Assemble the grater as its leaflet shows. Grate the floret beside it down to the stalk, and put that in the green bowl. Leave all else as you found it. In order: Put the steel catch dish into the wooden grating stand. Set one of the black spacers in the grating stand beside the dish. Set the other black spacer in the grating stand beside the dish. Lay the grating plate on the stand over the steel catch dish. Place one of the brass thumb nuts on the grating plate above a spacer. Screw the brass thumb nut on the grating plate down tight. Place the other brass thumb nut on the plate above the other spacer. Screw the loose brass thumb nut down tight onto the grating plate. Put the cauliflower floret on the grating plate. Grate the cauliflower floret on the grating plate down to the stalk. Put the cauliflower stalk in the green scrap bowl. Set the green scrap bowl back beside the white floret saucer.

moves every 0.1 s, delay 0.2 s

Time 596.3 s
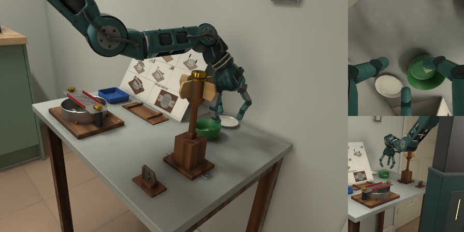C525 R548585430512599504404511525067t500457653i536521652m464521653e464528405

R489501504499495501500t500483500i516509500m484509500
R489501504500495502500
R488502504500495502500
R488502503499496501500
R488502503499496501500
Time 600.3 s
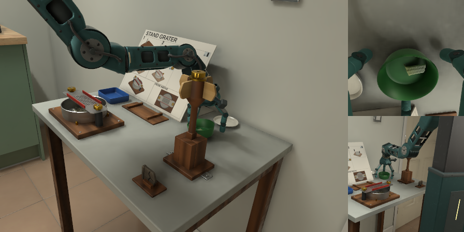C525 R531600436505600502400505501119t500432653i559534653m441534653e453535404

Ri496498500m504498500
Ri496498500m504498500
Rt500501500i496498500m504498500
Rt500502500i496498500m504498500
Rt500503500i496498500m504498500
Rt500503500i496498500m504498500
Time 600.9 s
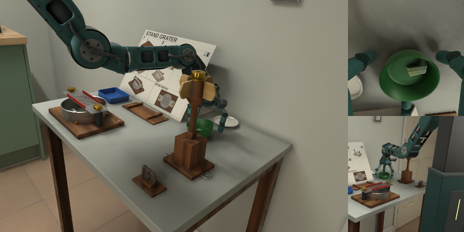C525 R531600436505600502400505501105t500438653i552530653m448530653e453535404

Rt500503500i496498500m504498500
Rt500503500i496498500m504498500
Rt500503500i496498500m504498500
Rt500503500i496498500m504498500
Rt500503500i496498500m504498500
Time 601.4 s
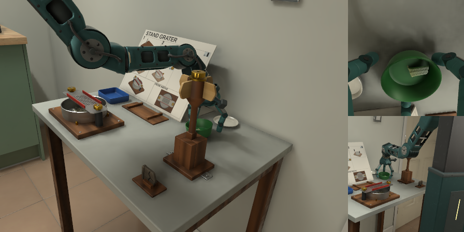C525 R531601436505600502400505501092t500444653i546527653m454527653e453535404

Rt500504500i496498500m504498500
Rt500505500i496498500m504498500
Rt500505500i501500500m500500499
Rt500505500m499500500
Rt500505500
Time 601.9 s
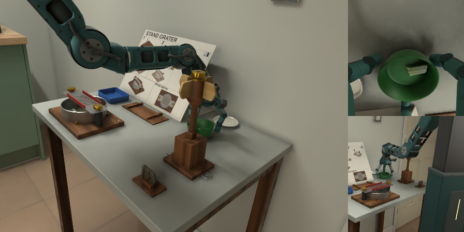C525 R531600436505600502400505501084t500449653i543525653m457525653e453535404

Rt500505500
Rt500505500
Rt500505500
Rt500502500i498499500m502499500
Rt500504499i493496499m508496499
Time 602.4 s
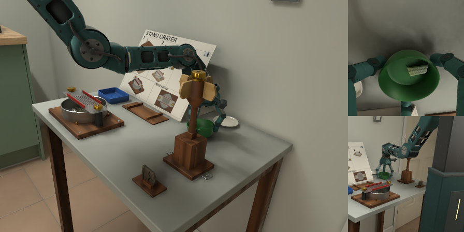C525 R531600436505600502400505501081t500457653i545526653m455526653e453535404

Rt500507498i488493498m513493498
Rt500508498i488493498m513493498
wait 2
R500497500
R500494500
R500491500
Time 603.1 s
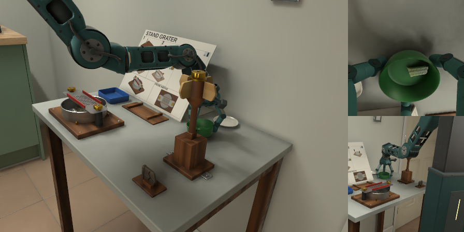C525 R531601436505600502400505501078t500458652i543525652m457525652e453535404

R500491500
hold
R500498500
hold
hold
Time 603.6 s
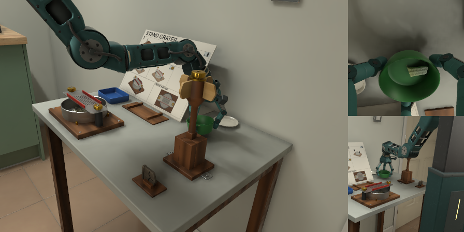C525 R531597436505600502400505501078t500458652i543525652m457525652e453536404

R502500499
R505500497501500501500
R510500494501500502500
R514500491501500503500
R518501488501500504500
R520501488502500504500
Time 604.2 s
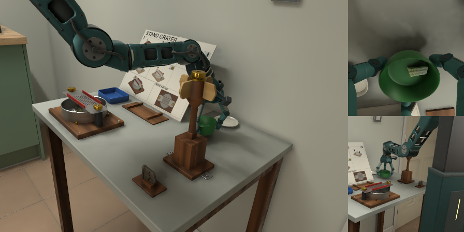C525 R534597434503600503400503501078t500458652i543525652m457525652e455534404

R520501488502500504500
R517502489501500504500
R513503492501500503500
R509504494
R505504497
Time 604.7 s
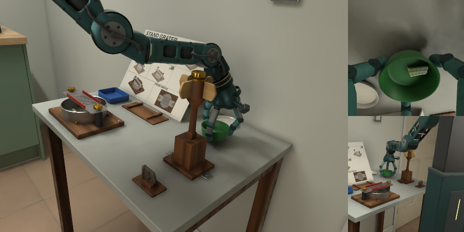C525 R544599428495600506400495501078t500458652i543525652m457525652e469523403

R502503498i488495499
Ri488495499
Ri488495499
Ri488495498
Ri488495498
Ri488495498
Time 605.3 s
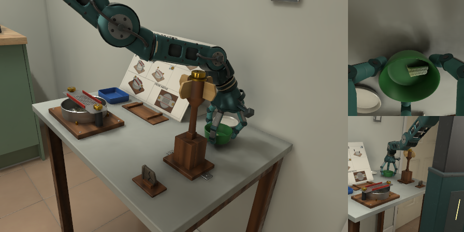C525 R545600427495600506400495501078t500458652i543525652m457525652e471521403

R500501501i489495498
R500502501i489495498
R500502500i488495499
R500502500i488495499
R500503500i488495499
Ri488495499
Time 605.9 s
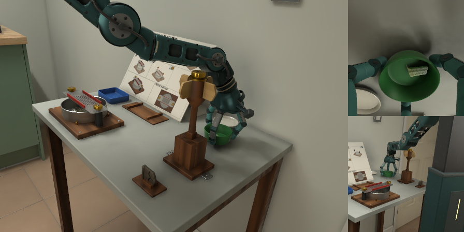C525 R545601427495600506400495501078t500458652i543525652m457525652e472521403

R499504500i488495499
R499505500i488495499
R499506500i488495499
Ri488495499
R499506499i488495499
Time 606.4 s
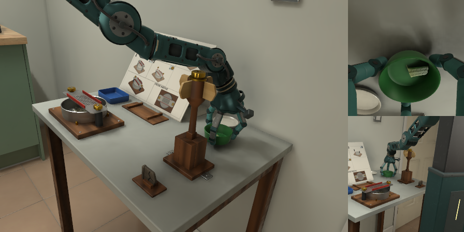C525 R545601428495600506400495501078t500458652i543525652m457525652e472520403

Ri488496499
Ri488496499
Ri488496499
Ri488496499
Ri488496499
Ri488496499
Ri488496499
Ri488496499
Ri488496499
Ri488496499
Ri488496499
Ri488496499
Ri488496499
Ri488496499
Ri488497499
Ri488497499
Ri488497499m512492498
Ri488497499
Ri488497499
Ri488497499m512493499
Ri488497499m511493499
Ri488497499m512493499
Ri488497499m512492498
Ri488497499
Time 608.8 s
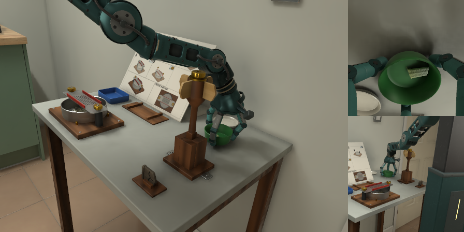C525 R545602427495600506400495501077t500459652i542525652m458525652e473519403

Ri488497499
Ri488497499m512493499
Ri488497499m511493499
Rt500509499i485495498m515491498
Rt500517496i474489494m525485494
Rt500522493i468486490m531481490
R499504500t500522493i468486490m531481490
R499505500i468486490m531481490
R499506500i468486491
R499507500i468486491
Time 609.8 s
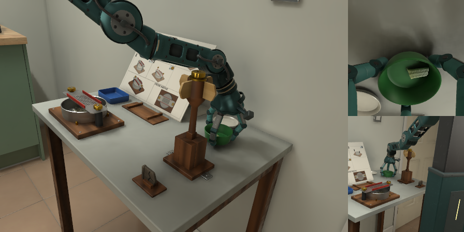C525 R545602427495600506400495501075t500460652i541524652m458524652e473519404

Ri468486491
Ri468486491
Ri468486491
Ri468487491m532481490
Ri468487491m532481490
Ri468487491m532481490
Ri468487491
Ri468487491
Ri468487491
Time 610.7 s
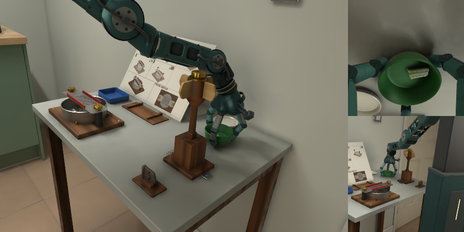C525 R546602428495600506400495501075t500460652i541524652m458524652e474518404

Ri468487491
Ri468487491
Ri468487491
Ri468487491
Ri468487491
Ri468487491m532481489
Ri468487491
Ri468487491
Ri468487491
R497507499i468488491
Ri468488491m532481490
Ri468488491
Ri468488491
Ri468488491
Ri468488491
Ri468488491
Ri468488491
Ri468488491
Ri468488491
Ri468488491
R497505499i468488491
R497503499i468488491
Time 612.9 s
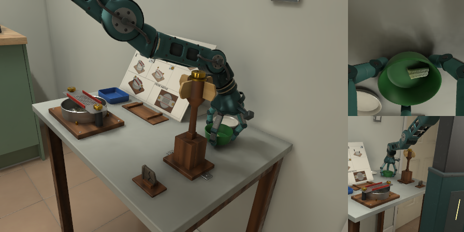C525 R546602428496600506400496501075t500460652i541524652m458524652e474518404

R498499499i468488491
R498494499i468488491
R499491499i468488491m531482490
R499490500t499521494i468488491
R499493500i468488491m532481490
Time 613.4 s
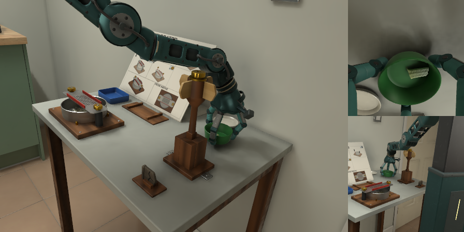C525 R545600427495600506400495501075t500460652i541524652m458524652e471521403

R500497500i468489491
R500500500500500501500i468489491
Ri468489491
Ri468489491
Ri468489491
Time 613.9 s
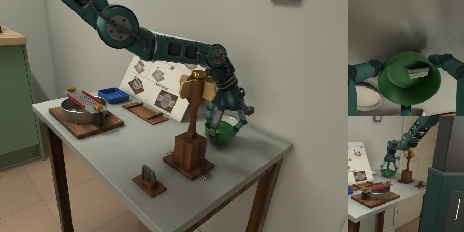C525 R545598427494600506400494501075t500460652i541524652m458524652e471522403

Ri468489491 B504500500
Ri468489491 B515500500
Ri468489491 B527500500
Ri468489491 B530500500
Ri468489491 B520500500
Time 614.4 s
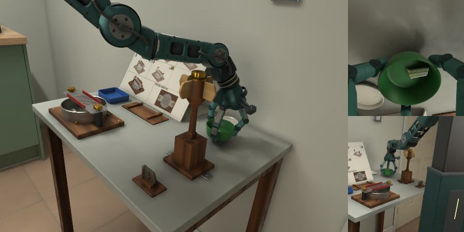C525 R547597428495600506400495501075t500460652i541524652m458524652e473522403

Ri468489491
Ri468489491
Ri468489491
R498497499500500499500i468489491
Ri468489491
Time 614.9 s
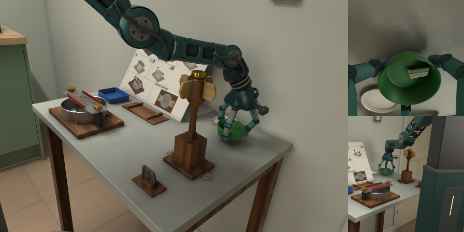C525 R554598431494600506400494501075t500460652i541524652m458524652e481522406

Ri468489491
Rt499520494i468489491
Ri468489491
Ri468489491
Ri468489491
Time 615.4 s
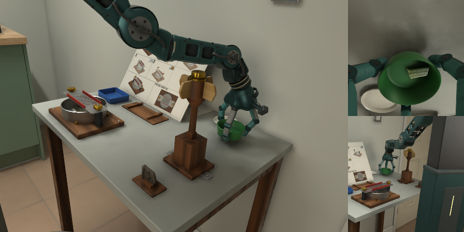C525 R555599431494600506400494501075t500459652i541524652m458524652e481522406

Ri468490491
Ri468490491
Ri469490491m532481489
Rt499520494i469490491
Rt499520494i469490491
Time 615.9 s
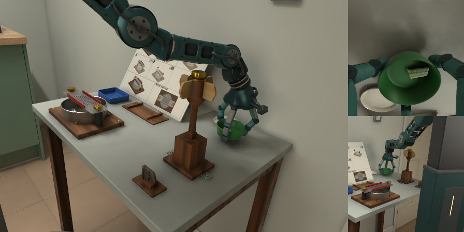C525 R555598431494600506400494501075t500459652i541524652m458524652e481522406

Rt499520494i469490491
Rt499520494i469490491
R500499500t499520494i469490491
R500496500t499520494i469490491
R499491500499500500500t499520494i469490491
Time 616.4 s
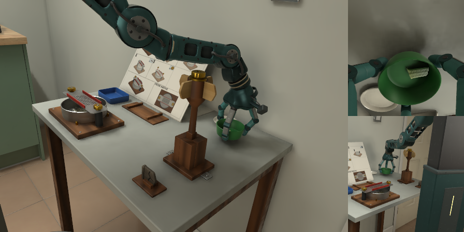C525 R555598431494600506400494501075t500459652i541524652m458524652e481522406

R498486499498499500500t499520494i469490491
R496484498495498499500t499520494i469490491
R494483495490497498500t499520494i469490491
R491485493484496497500t499520494i469490491
R487488491479494496500t499520494i469490491
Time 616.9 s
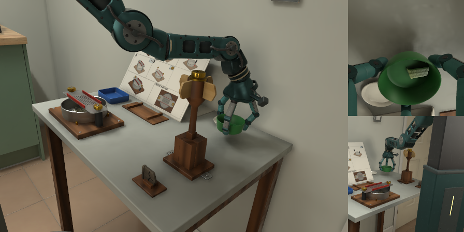C525 R554592429496600498400496499075t500459652i542524652m458524652e477525407

R485491489476493496500t499520494i469490491
R484492488474492496500t499520494i469490491
R484493488473493497500i469490492
R484493488473493498500i469490492
R485494489474494499500i469490492
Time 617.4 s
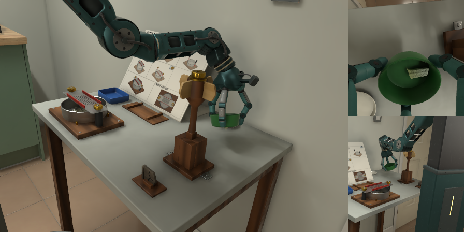C525 R547586423506591458401501487075t500460652i542524652m458524652e468530412

R487496490477495499500t499520494i469490491
R490497492482496499500i469490492
R493497494488497500500i469490492
R496498497493498500500i469491492
Ri469491492
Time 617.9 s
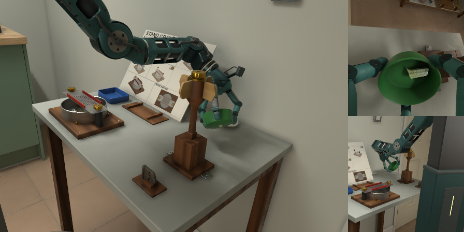C525 R541584417512571431402497480075t500460652i541524652m458524652e464531416

Ri469491492
Ri469491492
Rt499520494i469491492
R501500500502501500500t499520494i469491492
R502501501504501500500t499520494i469491492
R505502503509502500500t499520494i469491492
R508504505515503501500t499520494i469491492
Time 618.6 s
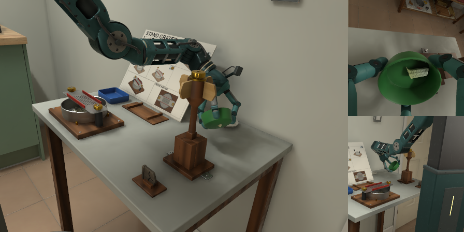C525 R541583417513569429402496479075t500460652i542524652m458524652e463532416

R512505507520505501500t499520494i469491492
R514507508524506502500t499520494i469491492
R515508509527507502500t499520494i469491492
R515509509527507503500t499520494i469491492
R516509509527507503500t499520494i469491492
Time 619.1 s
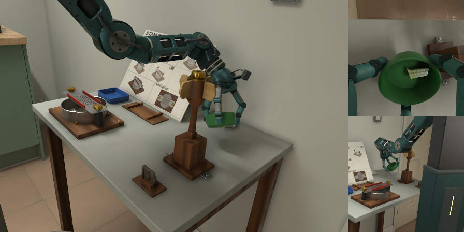C525 R546587421506588453401500486075t500460652i542524652m458524652e468530412

R515509508526508504500t499520494i469491492m532481489
R514510507523507504500t499520494i469491492m532481489
R511512506519506503500t499520494i469491492m532481489
R507513505514504502500t499520494i469491492m532481489
R503515503508502501500t499520494i469491492m532481489
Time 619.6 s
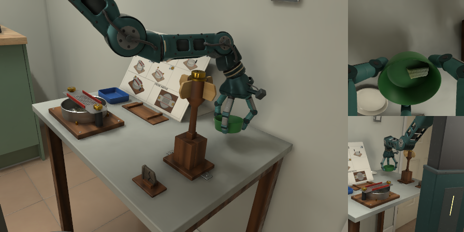C525 R552592426497600492400497498075t500460652i542524652m458524652e475527406

R502514501i469491492m532481489
R501513501501500500500i469491492m532481489
R500510500i469491492m532481489
R500507500i469492492m532481489
R500505499i469492492m532481489
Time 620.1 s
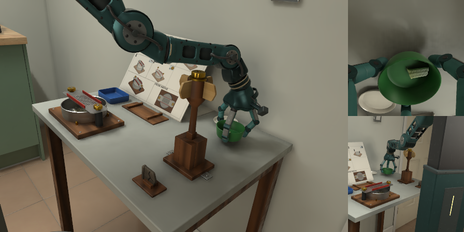C525 R554599428494600506400494501075t500460652i542524652m458524652e480523404

R500503500i469492492m532481489
Rt500510498i484495498m517490497
Rt500499500i500500501m500500501
Ri501500500m499500500
Rt500499500i501500500m499501500
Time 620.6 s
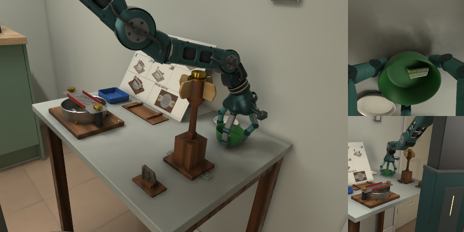C525 R554601428495600506400495501075t500459652i542524652m458524652e480523405

Rt500499500i501501500
Rt500498500i502501500m499501500
Rt500487500i507504500m493504500
Rt500483500i511506500m488507500
Rt500483500i512507500m488507500
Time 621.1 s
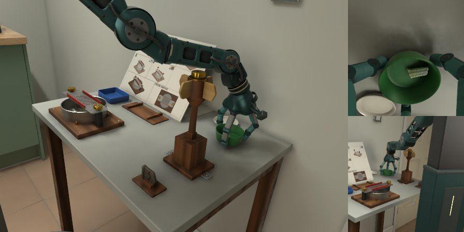C525 R554601428495600506400495501082t500456652i545526652m455526652e480523405

Rt500490500i507504500m493504500
Ri502501500m499501500
hold
hold
hold
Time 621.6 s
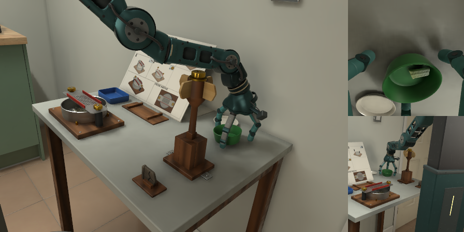C525 R554601428495600506400494501113t500436652i556533653m443533653e480523405

hold
hold
hold
hold
hold
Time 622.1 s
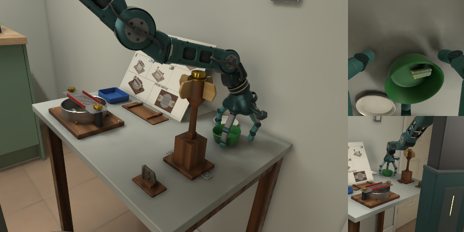C525 R554601428495600506400494501113t500436652i556532653m444532653e480523405

R500496500
R500490500
R500480500
R498471500
R493463501501500497500
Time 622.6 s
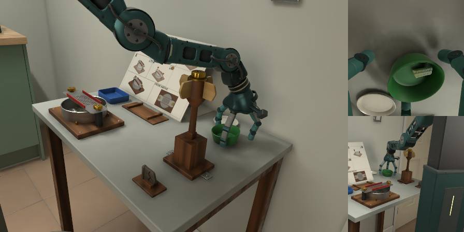C525 R554599428495600506400494501113t500436652i556532653m444532653e479524404

R487458502502500495500
R479455503502500492500
R473455504503500489500
R470460504504500489500
R472464504504500490500
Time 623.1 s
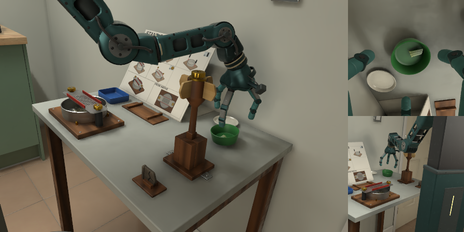C525 R550581428502600508400502501113t500436652i556532653m444532653e470533402

R479473503502500492500
R487483502501500495500
R494492502501500498500
hold
R500500500500500500500
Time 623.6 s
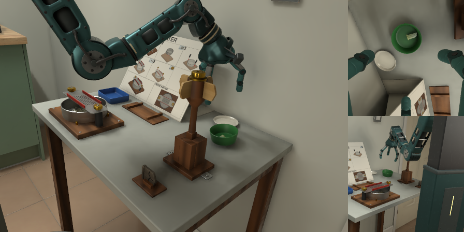C525 R538564430519597514402519502113t500436652i556532653m444532653e456541400

hold
hold
hold
hold
hold
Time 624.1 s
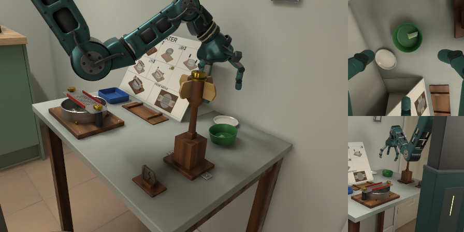C525 R538564430519597514402519502113t500436652i556532653m444532653e455541400

hold
hold
hold
hold
hold
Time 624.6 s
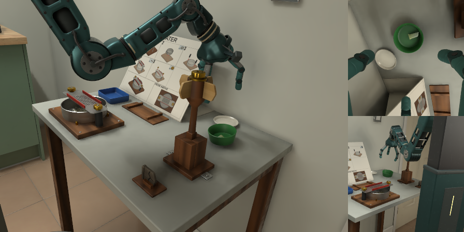C525 R538564430519597514402519502113t500436652i556532653m444532653e455541400

hold
hold
hold
hold
hold
